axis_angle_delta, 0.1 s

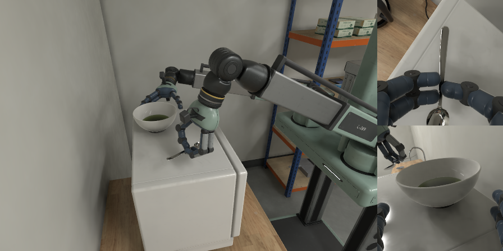R 776 -79 43, 30 93 -19, 94 -32 -8, 126, tips 0 -75 146, 12 74 147, -12 74 147. L 733 229 51, 38 -2 -93, 49 -85 22, 0, tips 0 10 129, 12 -8 130, -12 -8 130. Camera 815 717 420, -15 -85 -51, -98 19 -3

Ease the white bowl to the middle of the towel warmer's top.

right position: 1.0 2.3 -1.2; rotation: 0.26 -0.56 -0.79 0.1; thumb: 0.0 0.0 0.0; index: 0.0 0.0 0.0; middle: 0.0 0.0 0.0
left position: 0.1 0.0 1.0; rotation: 0.23 -0.97 -0.01 1.8; gripper: 0.0; thumb: 0.0 -0.4 -0.2; index: 0.0 0.5 -0.3; middle: 0.0 0.5 -0.3
